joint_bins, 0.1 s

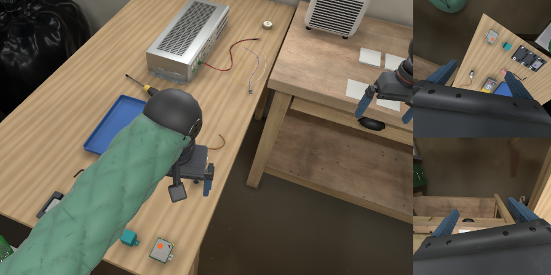R joints 117 21 -93 90 -65 97 -110, 740 60 1088, 0 0 -100, 0 100 0, 110. L joints 26 116 -3 121 123 -98 26, 461 544 1100, 0 0 -100, 0 100 0, 110. Torso joints 443. Base. Camera 165 480 1660, 61 2 -79, 11 -99 5

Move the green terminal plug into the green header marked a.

128 128 128 128 128 128 128 255 128 128 128 128 128 128 128 255 128 141 132 128
